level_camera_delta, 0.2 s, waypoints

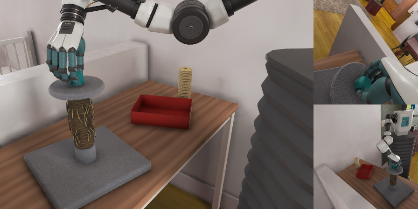R -212 237 656, 0 100 1, -10 1 -99, 30, tips 17 25 124, 22 70 125, 4 70 125, -12 65 122, -28 67 109. Base. Camera 536, 1 44 90, 100 -1 0

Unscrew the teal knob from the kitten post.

R499500499499469499486t498526492i499485496m500493498r500501500l500501500 B500500500
